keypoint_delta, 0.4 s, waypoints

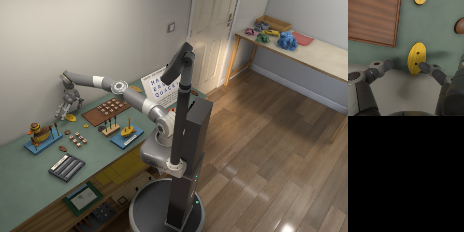R -617 1321 1464, -1 100 -2, -57 -2 -82, 58, tips 0 -42 166, 30 124 157, 0 40 168, -30 124 158. Base. Camera 2202, 6 67 74, 100 -8 0

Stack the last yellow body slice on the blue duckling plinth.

R481502465500501493499500504t500500500i500501500m500500500r500501499 B500500500
